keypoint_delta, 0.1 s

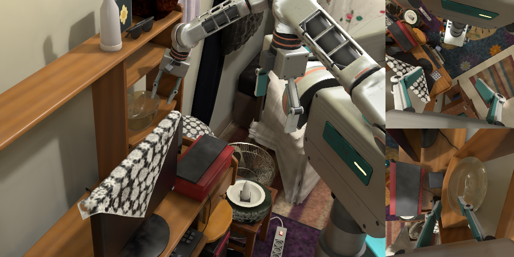R -62 966 1520, -29 96 3, -95 -29 10, 48. L 224 629 940, 0 100 0, 32 0 -95, 144. Camera 1307, 3 59 81, 100 -5 0

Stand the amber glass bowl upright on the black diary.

R493529503496498499506502500 L500500500
